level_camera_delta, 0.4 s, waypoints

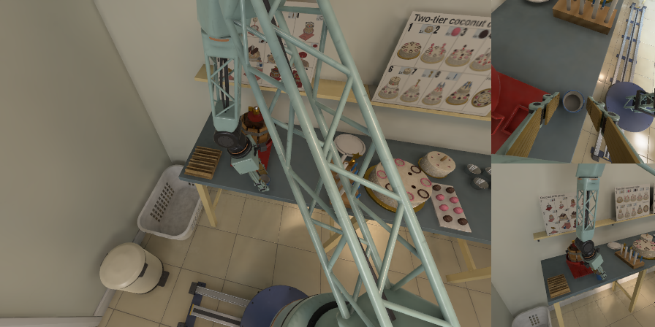R 80 795 493, 41 91 1, 3 0 -100, 72. Base. Camera 844, 0 81 59, 100 0 0

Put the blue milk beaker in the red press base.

R500500500500500500476 B500500500
